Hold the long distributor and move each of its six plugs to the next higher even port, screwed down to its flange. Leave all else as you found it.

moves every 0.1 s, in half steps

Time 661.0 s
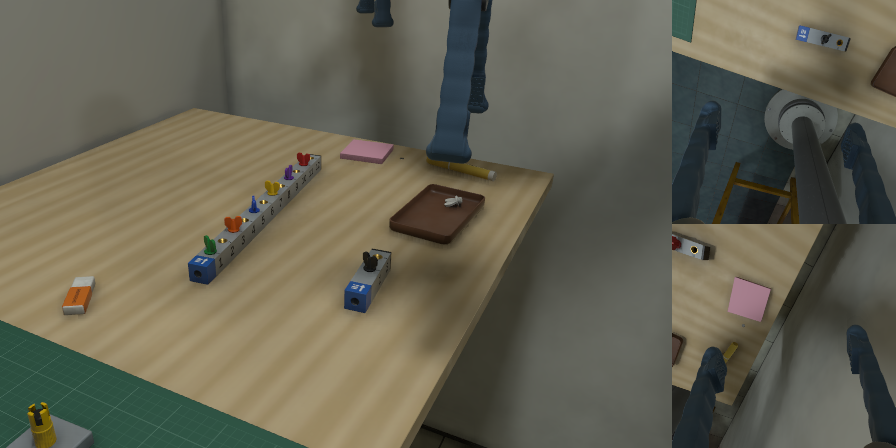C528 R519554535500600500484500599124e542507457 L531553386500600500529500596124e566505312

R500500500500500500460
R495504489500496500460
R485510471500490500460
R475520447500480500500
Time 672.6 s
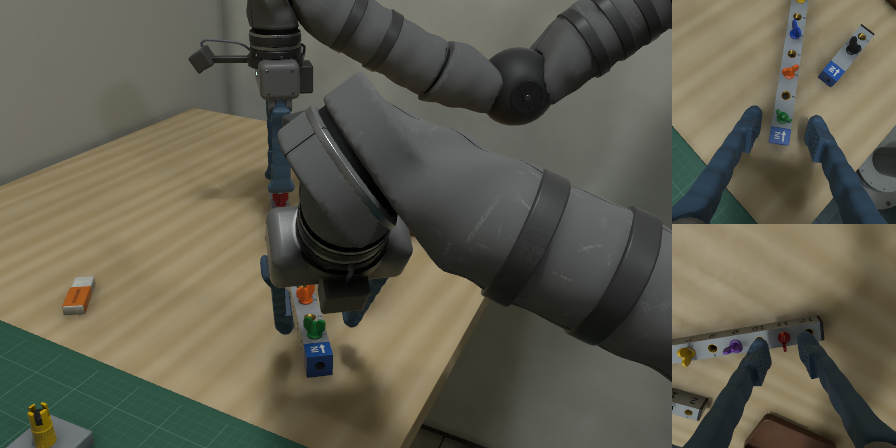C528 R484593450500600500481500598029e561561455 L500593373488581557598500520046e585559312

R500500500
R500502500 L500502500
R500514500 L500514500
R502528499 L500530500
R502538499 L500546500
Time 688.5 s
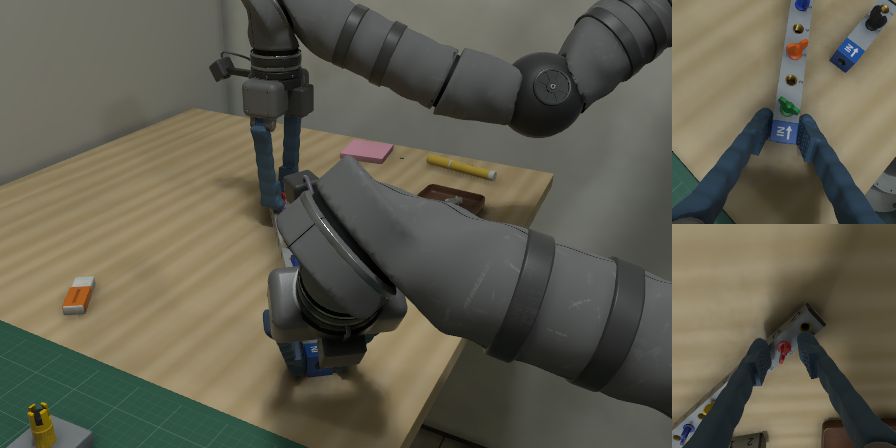C528 R484600450500600500540500592029e563558435 L500605373489581557598500519024e588563315

R500500500500500500500
hold
hold
hold
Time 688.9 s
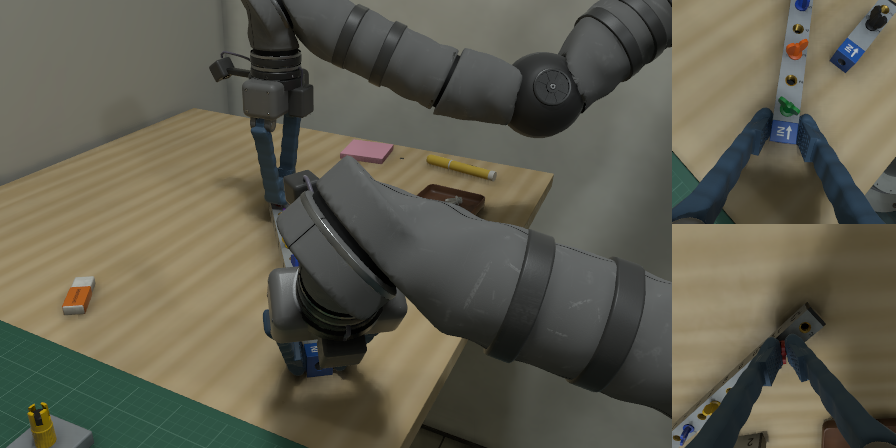C528 R484600450500600500539500592005e563558435 L500605373489581557598500520024e588563315

hold
hold
R500498500500454500500e500504508
R500498500500408500500e499506513
R500498500500370500500e500506515
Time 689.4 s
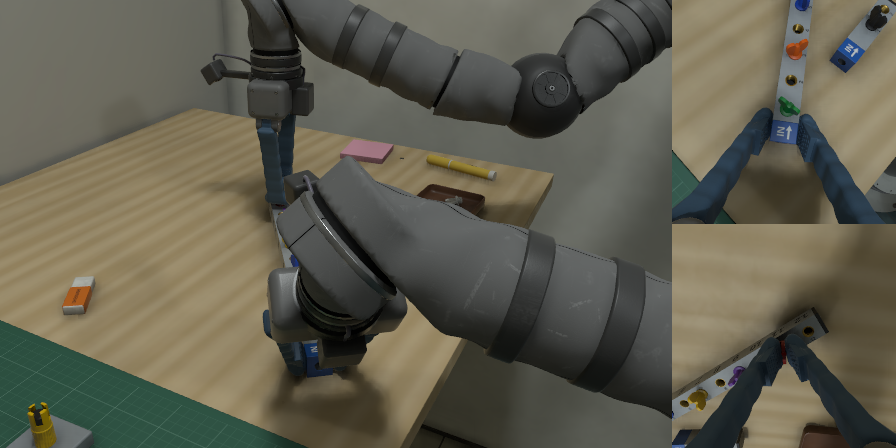C528 R484600450500600500512500599005e564558436 L500605373488581557598500520024e588563315

R500500500500358500500e499506513
R500500500500356500500e499506513
R500500500500354500500e500506515
R500498500500354500500e501506516
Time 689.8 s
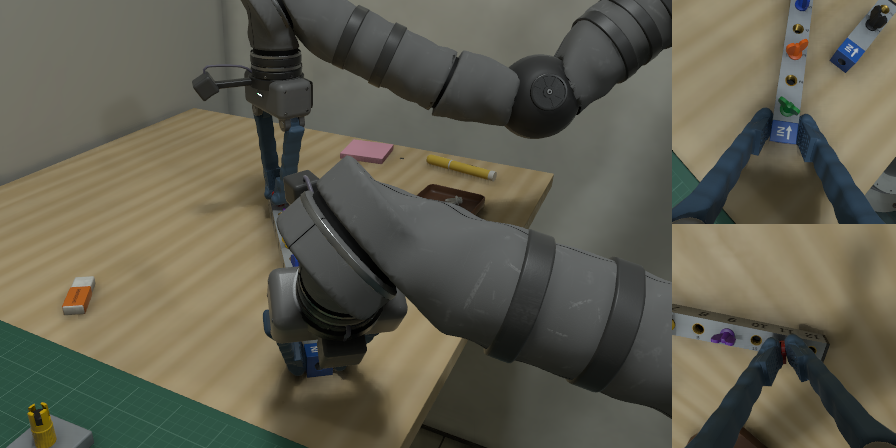C528 R484600450500600500437500578005e564559438 L500605373488581557598500520024e588563315

R500498500500354500500e499506519
R500498500500354500500e500506521
R500500500500354500500e500508523
R500500500500354500500e501508525
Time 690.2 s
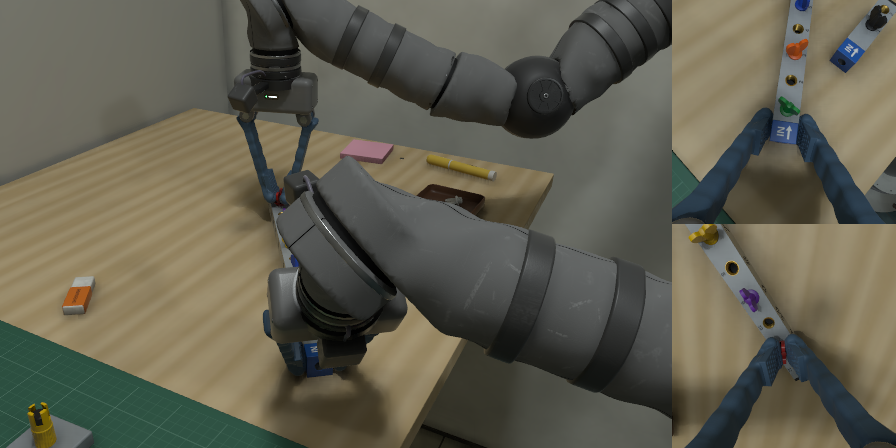C528 R484600450500600500400500507005e563560441 L500605373489581557598500520024e588563315

R502500499500354500500e499508527
R502498499500354500500e501508531
R500498500500352500500e500508535
R500498500500352500500e499508542
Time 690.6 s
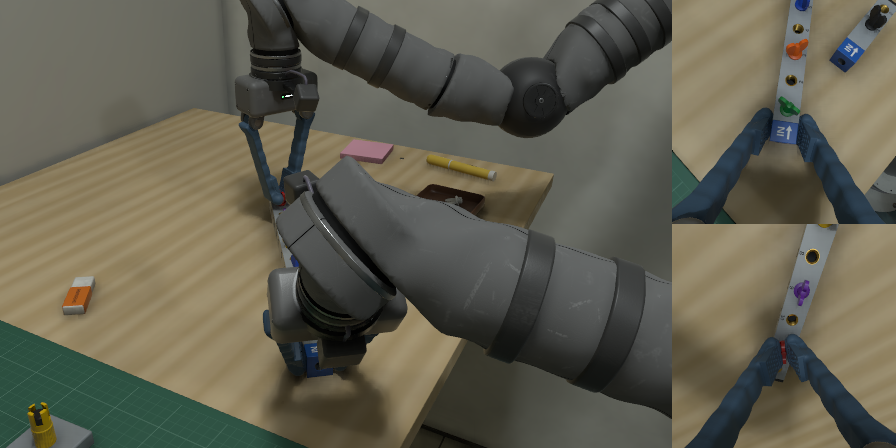C528 R485599450500600500426500432005e563561446 L500605373489581557598500519024e588563315

R500500500500352500500e499506546
R500500500500354500500e497506549
R500500500500354500500e496504553
R500498500500354500500
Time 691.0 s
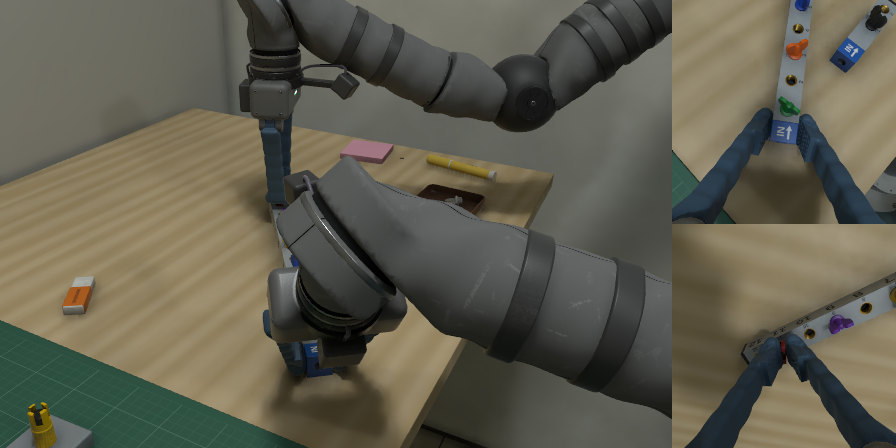C528 R484599450500600501499501400005e563562453 L500605373489581557598500520024e588563315

R500500500498354501500
R502500499498354499500
R502500499499354498500
R500498500500354500500
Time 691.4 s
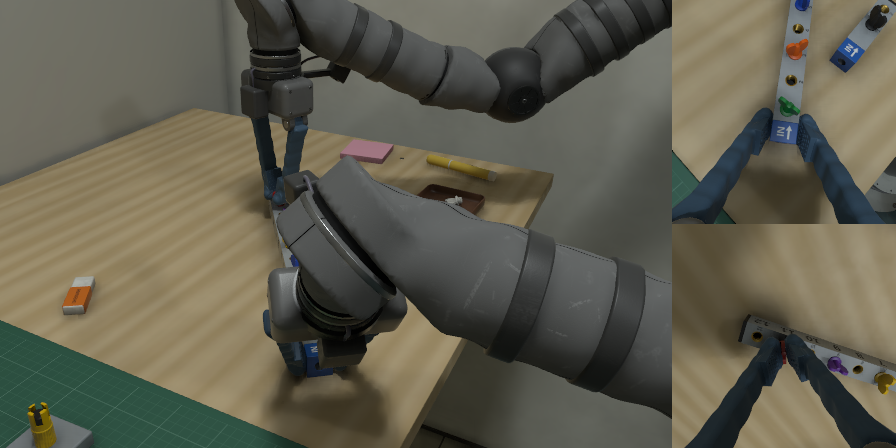C528 R484599450500600501573500431005e562562462 L500605373489581557598500519024e588563315

R500498500500354500500
R500500500498354501500
R500500500500354500500
R500500500500354500500
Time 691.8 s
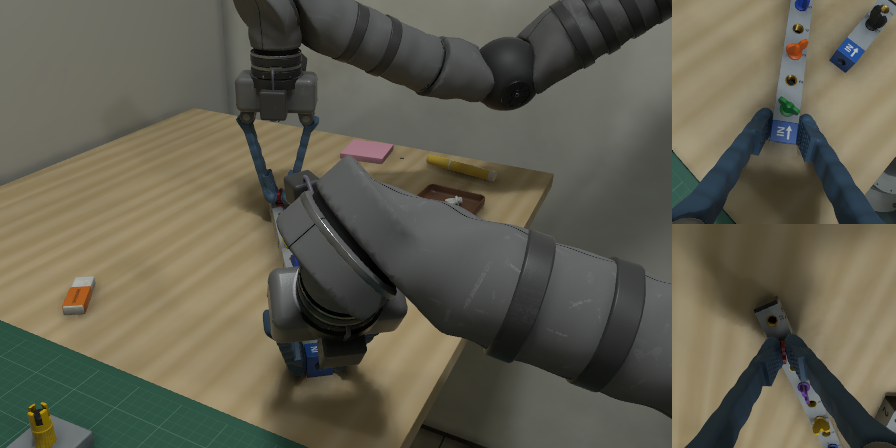C528 R484599450500600500600500506005e562560470 L500605373489581557598500520024e588563315

R500500500500362500523
R500500500499400498500
R500500500499444498500
hold
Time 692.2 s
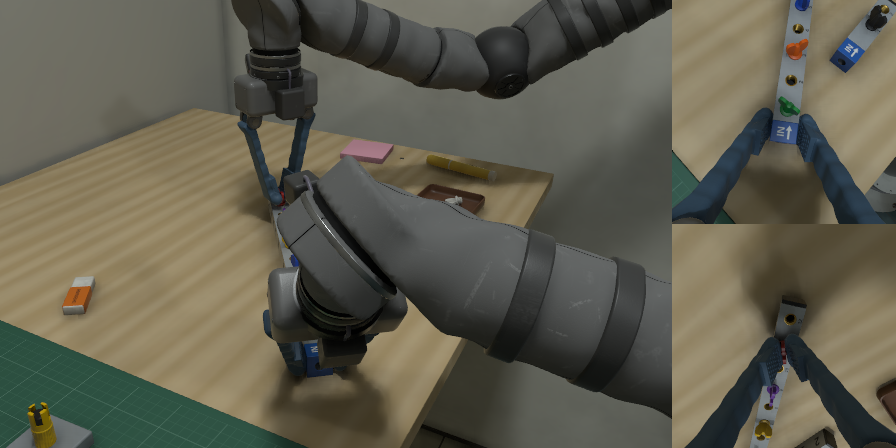C528 R484599450500600500583500556008e560558475 L500605373489581557598500520024e588563315

hold
hold
R501498502500508500500
R501498502500546500500
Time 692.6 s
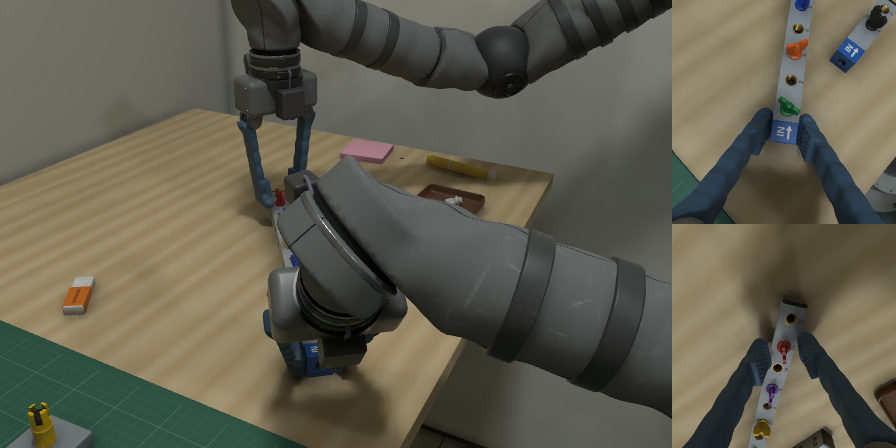C528 R484599450500600500583500555029e560557475 L500605373488581557598500520024e588563315

R500500500500592500500
R500500500500628500500
R501502498500644500500
R502500499502648499500
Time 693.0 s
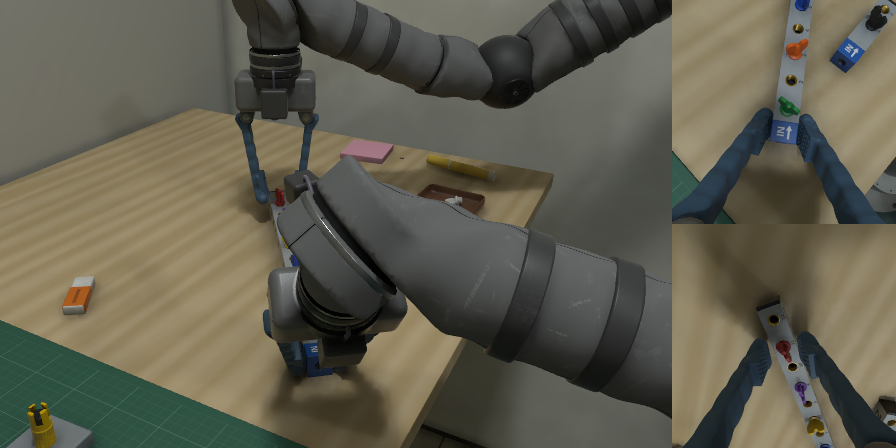C528 R484599450500600499600500491029e561560470 L500605373488581557598500520024e588563315

R500500500502650499500e506514457
R500500500502650499500
R500502500502650499500
R500502500502650499500
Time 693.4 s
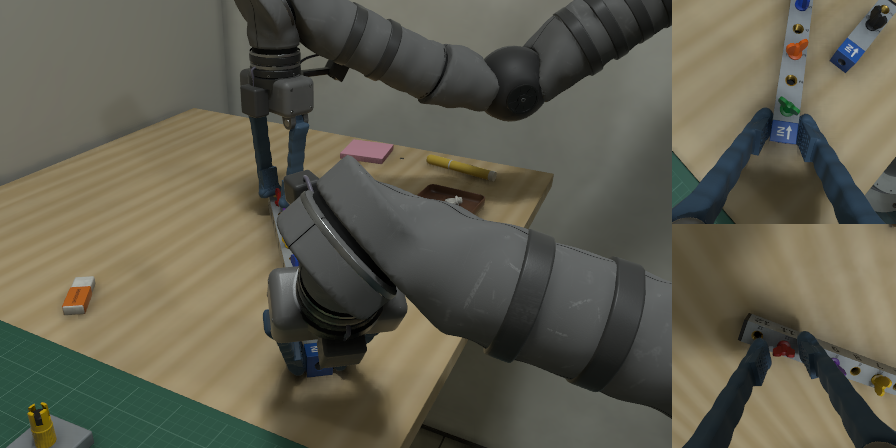C528 R484599450500600499560499420029e562562463 L500605373488581557598500520024e588563315

R500500500502650499500
R500500500502650501500
R500500500502648501500e506500446
R500500500502648499500e504498449
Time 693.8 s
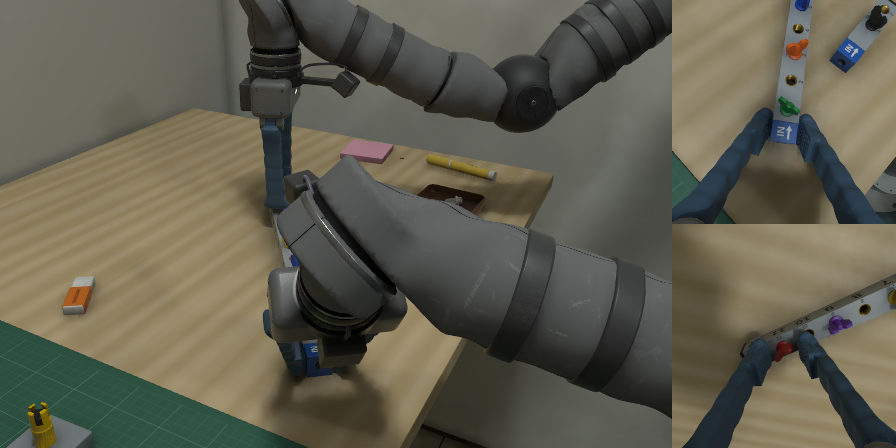C528 R484599450500600499481499402029e563562453 L500605373488581557598500520024e588563315

R500500500502648499500e501494454
R500500500502650499500e501492454
R501500498502650499500e502492456
R500500500502650499500e501490460
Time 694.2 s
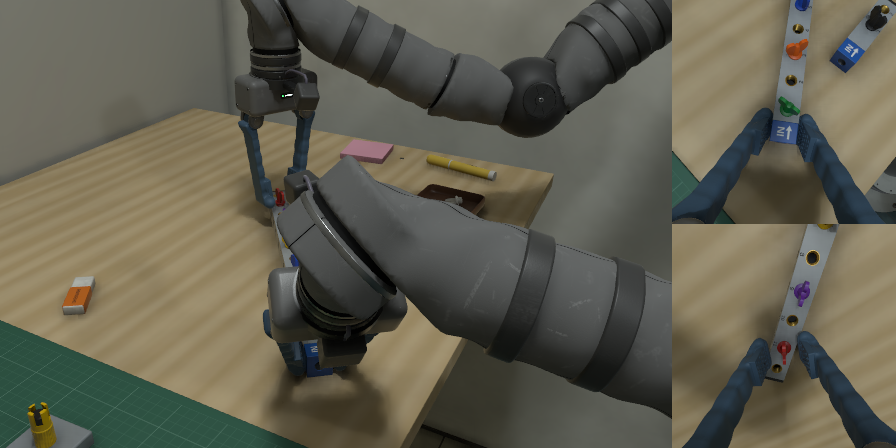C528 R485599450500600500414500449029e563561446 L500605373488581557598500520024e588563315

R500500500502650499500e501490466
R500500500500650500500e500490471
R500500500500650500500e501492475
R500500500500650500500e500492477
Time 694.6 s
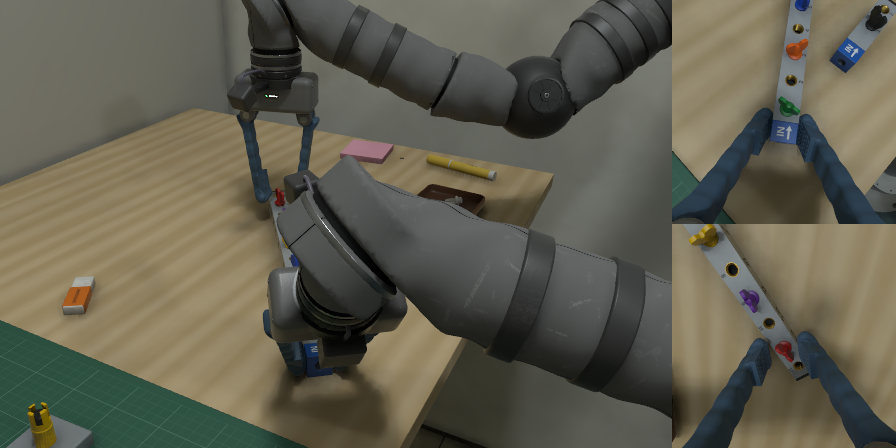C528 R484599450500600499404500529029e564560441 L500605373488581557598500520024e588563315

R500500500502650499500e498492480
R500500500502650499500e499492482
R500500500500650500500e499492484
R500500500500650500500e500494485
